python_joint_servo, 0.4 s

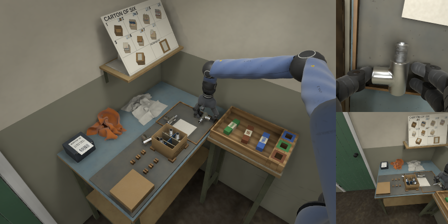R joints 93 55 -116 76 -66 1 92, 829 -609 32, 5 -8 -100, 93 36 2, 66, tips 0 -45 177, 15 43 178, -15 43 178. Torso joints 748. Base. Camera 147 194 988, 60 -45 -67, -60 -80 0
arm.servo_j([1.615, 0.954, -2.019, 1.334, -1.159, 0.017, 1.602])
arm.gripper.move(0.066)
arm.move_thumb(0.000, -0.045, 0.177)
arm.move_index(0.015, 0.043, 0.178)
arm.move_middle(-0.015, 0.043, 0.178)
torso.move(0.748)
base.move(0.000, 0.000, 0.000)

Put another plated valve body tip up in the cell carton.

arm.servo_j([1.613, 0.954, -2.020, 1.337, -1.157, 0.013, 1.605])
arm.gripper.move(0.037)
arm.move_thumb(0.000, -0.037, 0.177)
arm.move_index(0.015, 0.027, 0.178)
arm.move_middle(-0.015, 0.031, 0.178)
